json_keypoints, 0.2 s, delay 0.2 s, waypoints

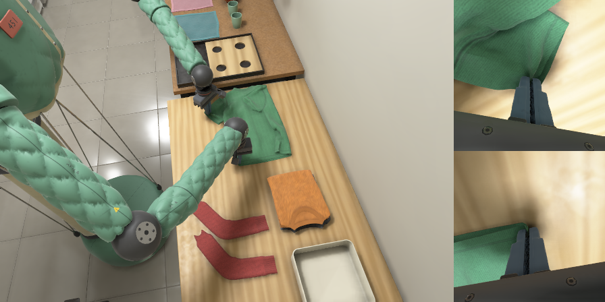R 683 -143 16, -1 0 -100, -100 0 1, 3. L 597 142 23, 0 -1 -100, -71 -70 1, 2. Base. Camera 607 -798 1073, 3 56 -83, 99 -15 -6
{"right": {"points": [684.1, -143.9, 136.1, 694.8, -143.5, 16.0, 671.9, -143.4, 16.1]}, "left": {"points": [597.6, 142.5, 143.5, 589.5, 134.0, 23.5, 605.2, 149.6, 23.4]}, "base": [0.0, 0.0, 0.000]}

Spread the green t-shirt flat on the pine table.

{"right": {"points": [687.5, -144.2, 141.2, 698.9, -143.0, 21.1, 675.1, -143.1, 21.2]}, "left": {"points": [597.0, 152.1, 156.6, 587.6, 144.1, 36.7, 605.0, 159.5, 36.5]}, "base": [0.0, 0.1, 0.000]}
